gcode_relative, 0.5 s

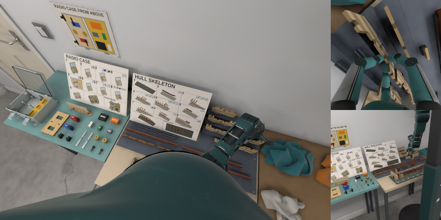R 477 -343 870, 10 -2 -99, -34 94 -5, 12, tips 0 -14 153, 12 7 151, -13 8 153. Base. Camera 98 11 1642, 52 9 -85, 16 -99 0

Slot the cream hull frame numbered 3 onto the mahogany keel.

G91 G1 X0.0 Y0.0 Z0.0 A0.0 B0.0 C0.0 S0.0
M100 (thumb) 0.0 5.3 -2.0
M100 (index) -8.9 -5.3 -3.2
M100 (middle) 6.2 -4.1 -2.5
